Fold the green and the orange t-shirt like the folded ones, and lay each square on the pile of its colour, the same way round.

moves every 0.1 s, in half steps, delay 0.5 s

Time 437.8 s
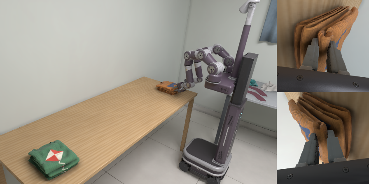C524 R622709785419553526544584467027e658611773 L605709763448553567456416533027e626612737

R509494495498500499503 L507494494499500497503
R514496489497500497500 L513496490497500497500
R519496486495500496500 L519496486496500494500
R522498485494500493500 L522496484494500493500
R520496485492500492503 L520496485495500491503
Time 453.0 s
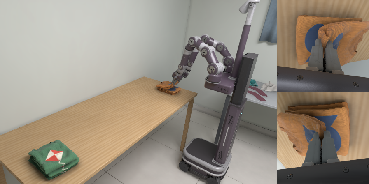C524 R619696788463592512574537444007e664577773 L601696764476592530426463556008e629577729

R490462509506498511500 L488462508509500508500
R489462510506498511500 L487462510509502508500
R487464510504500511500 L487464510509502508500
R487466510504500511500 L484464511509500508500
R484464512506498511500 L484464511507500509500
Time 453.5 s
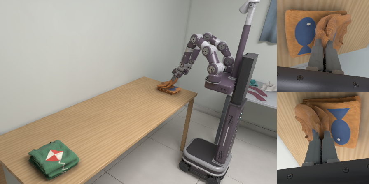C524 R616686790453587516571547447007e668571772 L599686766469587538430453553008e632571725

R483464514507498509500 L484464512507500509500
R480462515507500509500 L480462515509500510500
R478460516506500511500 L475460517509500510500
R475460517506500511500 L475460517508500508500
R474462519507500509500 L475464517508500508500
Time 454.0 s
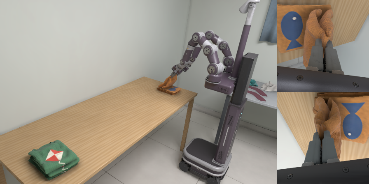C524 R613677792445581519566556450007e672567772 L595677769463582545434443549008e634566721

R473466521507500509500 L473468521507500509500
R473472521506500507500 L473472521505500509500
R473480521506500507500 L473478521506500507500
R473486521504500506500 L472486520504500506500
R473492521505500504500 L472492518504500506500
